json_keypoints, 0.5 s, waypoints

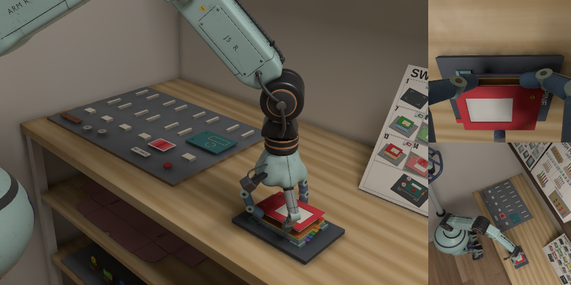R 376 -435 43, 5 -3 -100, 51 86 0, 85, tips 0 -38 138, 33 16 137, -66 38 146. Base. Camera -264 -878 580, 64 62 -44, 70 -71 2
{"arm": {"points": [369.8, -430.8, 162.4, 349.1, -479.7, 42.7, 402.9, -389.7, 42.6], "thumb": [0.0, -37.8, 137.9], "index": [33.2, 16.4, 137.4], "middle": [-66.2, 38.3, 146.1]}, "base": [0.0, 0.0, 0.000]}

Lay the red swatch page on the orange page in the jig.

{"arm": {"points": [368.3, -431.3, 149.9, 351.5, -473.7, 30.2, 397.6, -396.6, 30.1], "thumb": [0.0, -36.4, 137.3], "index": [30.9, 18.3, 137.3], "middle": [-54.6, 30.9, 149.0]}}
